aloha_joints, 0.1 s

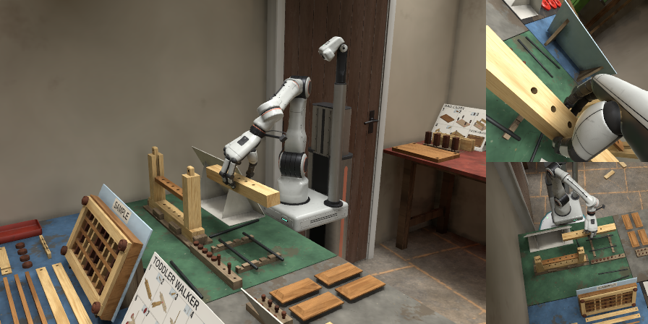R joints -35 -16 119 -52 70 24, 461 164 1016, -6 -23 -97, 100 0 -7, 49, tips 22 31 177, 34 102 178, 8 102 178, -14 60 80, -31 59 72. Torso joints 392. Base. Camera 1351 1583 1595, -52 -81 -29, -84 54 0
[-0.616, -0.283, 2.069, -0.908, 1.215, 0.412, 0.36, 0.022, 0.031, 0.177, 0.034, 0.102, 0.178, 0.008, 0.102, 0.178, -0.014, 0.060, 0.080, -0.031, 0.059, 0.072, 0.392, 0.000, 0.000, 0.000]

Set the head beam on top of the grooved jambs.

[-0.500, -0.291, 2.010, -0.868, 1.223, 0.264, 0.25, 0.025, 0.072, 0.163, 0.031, 0.081, 0.173, 0.008, 0.080, 0.171, -0.014, 0.060, 0.079, -0.030, 0.059, 0.073, 0.392, 0.000, 0.000, 0.000]
